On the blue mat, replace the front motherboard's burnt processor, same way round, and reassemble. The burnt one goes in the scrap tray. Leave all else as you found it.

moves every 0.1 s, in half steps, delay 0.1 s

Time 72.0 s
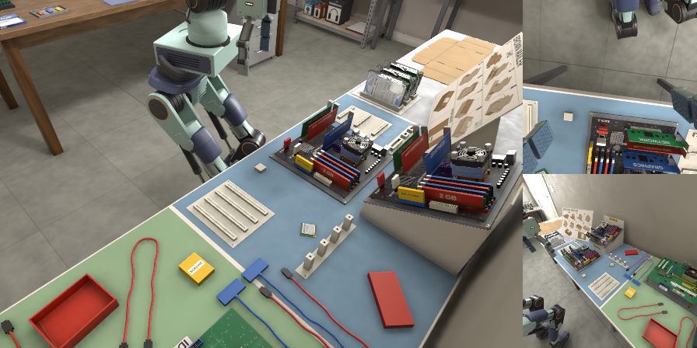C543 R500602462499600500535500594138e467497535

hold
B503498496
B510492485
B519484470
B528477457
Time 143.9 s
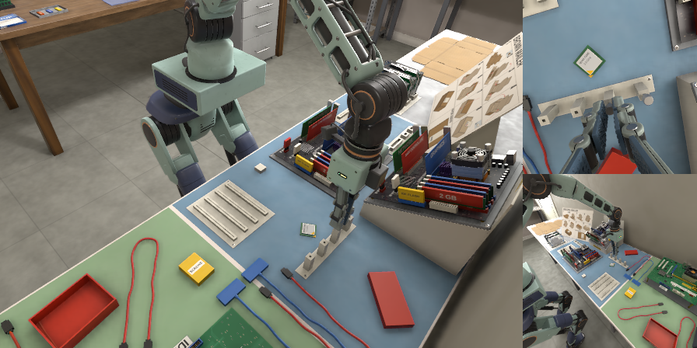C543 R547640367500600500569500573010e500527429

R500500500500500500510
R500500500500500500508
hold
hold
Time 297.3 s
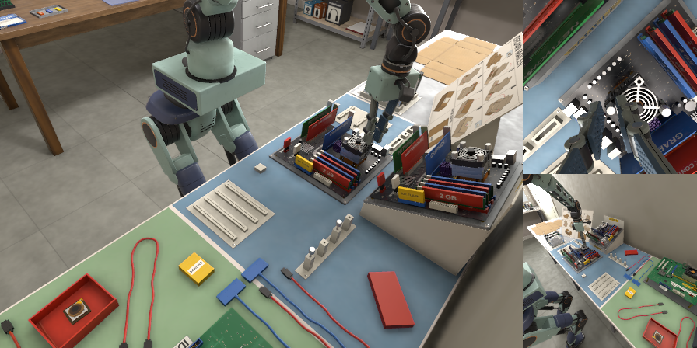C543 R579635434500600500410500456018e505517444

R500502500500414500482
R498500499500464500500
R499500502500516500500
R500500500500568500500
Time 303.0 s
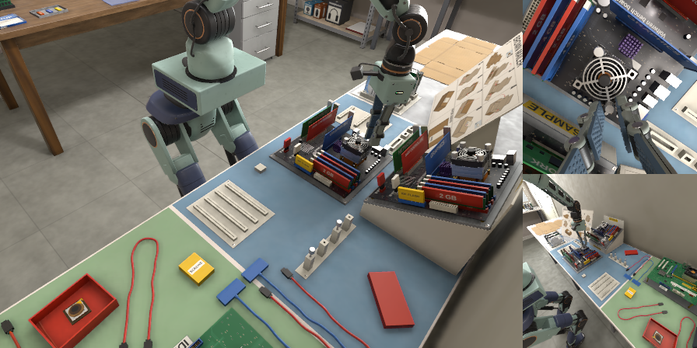C543 R579635434500600500477500597018e512513458

R500500500500382500500e482508464
R500500500500384500500
R500500500500384500500
R500500500500382500500
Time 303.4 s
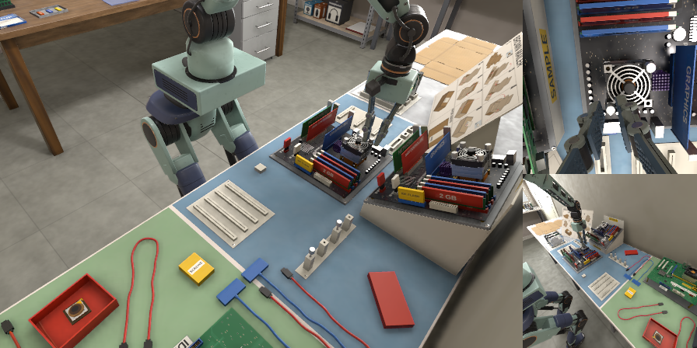C543 R579635434500600500410500543018e508515451

R500502500500384500500
R500502500498384499500
R500500500498386499500
R500500500499394502500
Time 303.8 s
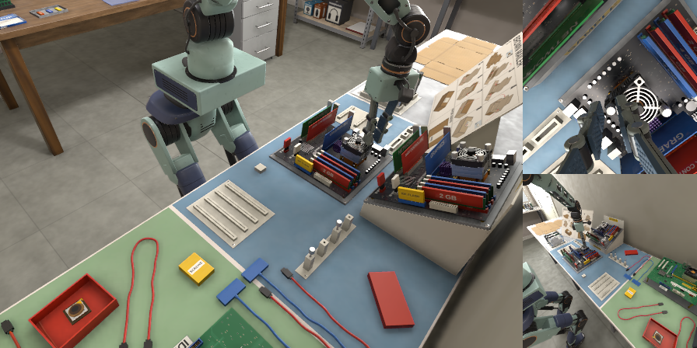C543 R579636434500600500410500457018e505518444

R500500500499416502482
R500500500500462500500
R500500500500516500500
R500502500500566500500
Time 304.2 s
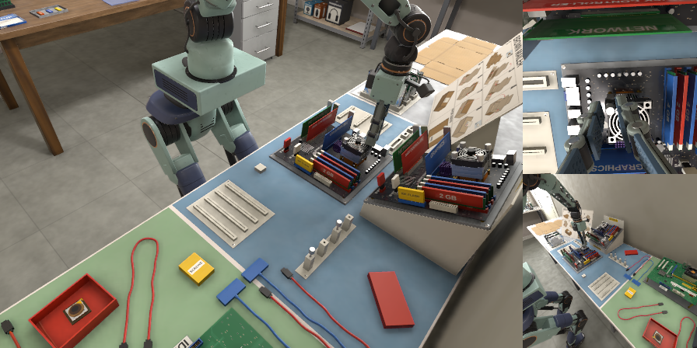C543 R579635434500600500449500414018e503520439

R500500500501602498500
R500498500501616498500
R502498501501618498500
R502498501500618500500
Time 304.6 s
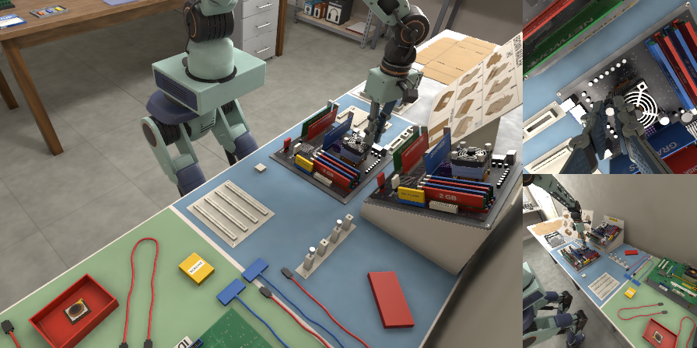C543 R579636434500600500407500464011e505517444

R502498501500618500500
R502498501500618500500
R502498501500618500500
R502498501501618498500
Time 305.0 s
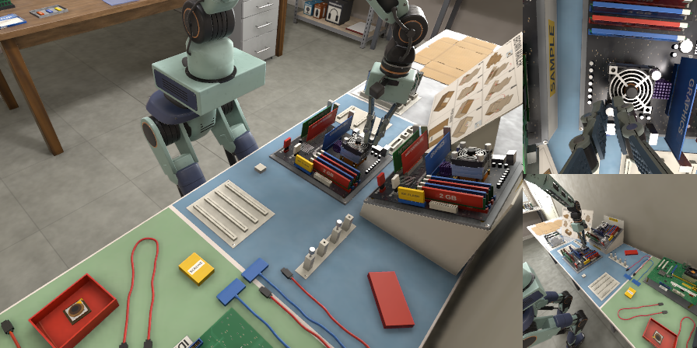C543 R578636434500600500413500550010e509515452

R504498501501620498500
R504498501501618498500
R504498501501616498500
R504498498501618498500
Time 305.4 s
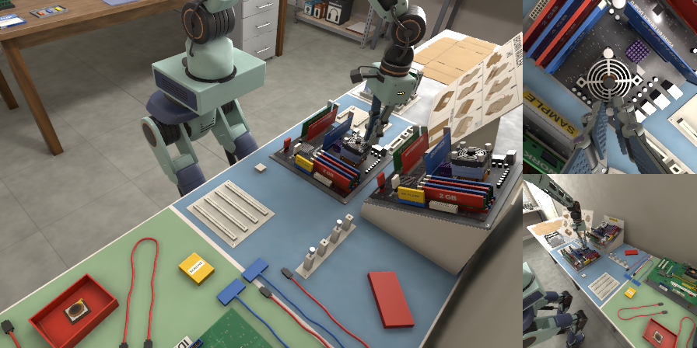C543 R578636434500600500485500599010e512513458

R504498498501618498500
R504498498501616498500
R504498498501616498500
R504498498500618500500
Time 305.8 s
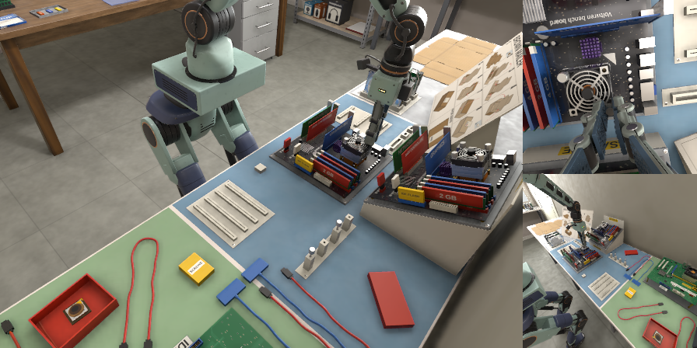C543 R578636434500600500567500574010e515513464

R502498497500618500500
R502498497500618500500
R502498497500616500500
R502498497500618500500
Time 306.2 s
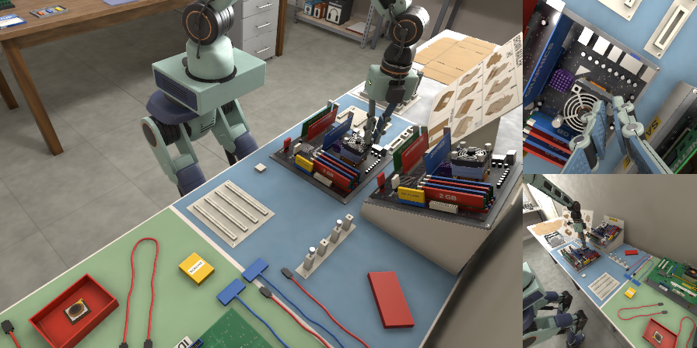C543 R578636434499600501600501494010e518513470

R502498497500616500500
R500498497500618500500
R500498497500616500500
R500500497500618500500
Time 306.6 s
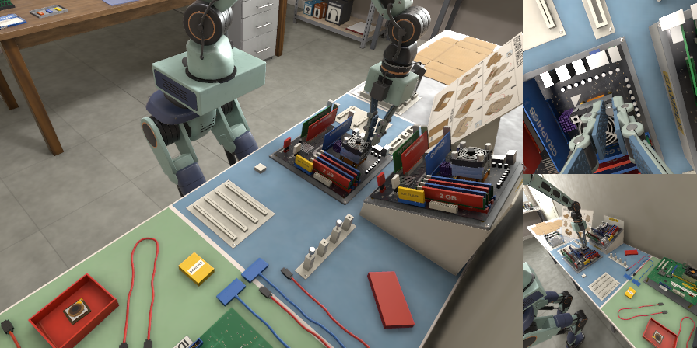C543 R579636434500600500558500418010e521514476

R500500497500616500500
R498500499502604501500
R500500500502590501500
R500500500500554500500
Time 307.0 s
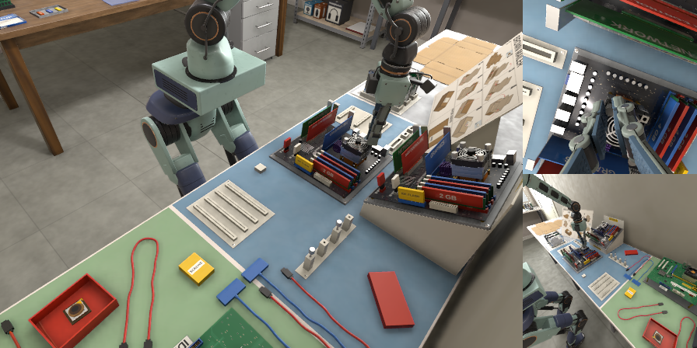C543 R579636433500600500477500403010e524515482

hold
hold
R500500500499500502500
hold
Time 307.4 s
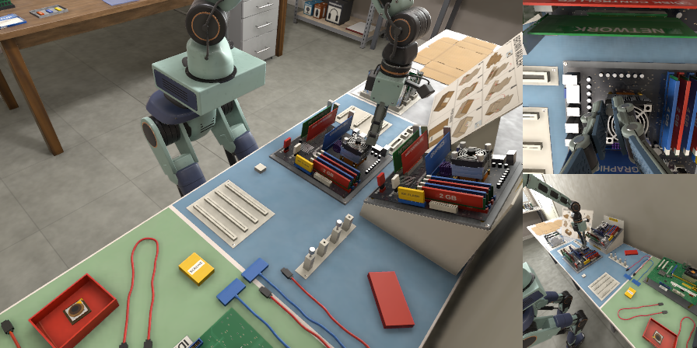C543 R579636433500600500455500411010e525516483

hold
R500500500500500500510
R500500500500500500508
hold
